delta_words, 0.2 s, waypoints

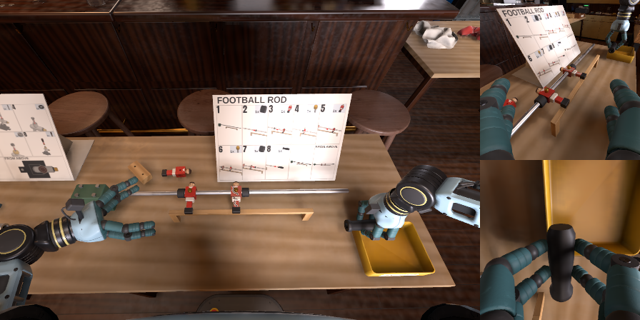R 362 610 214, 0 100 1, 1 1 -100, 26, tips 19 -20 130, 19 22 130, -19 21 130, -19 -18 130. L -240 498 219, 83 27 49, 51 0 -86, 112, tips 19 66 131, 19 -66 131, -19 -66 131, -19 66 131. Base. Head 0 54. Camera 691, 0 81 58, 100 0 0

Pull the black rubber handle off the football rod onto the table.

R left 63 down 12 near 3 tipaway 0 close 15t500513495i500479492m500479491r500520492 L right 0 tipaway 0t500500500r500500500 B500500500 E500499
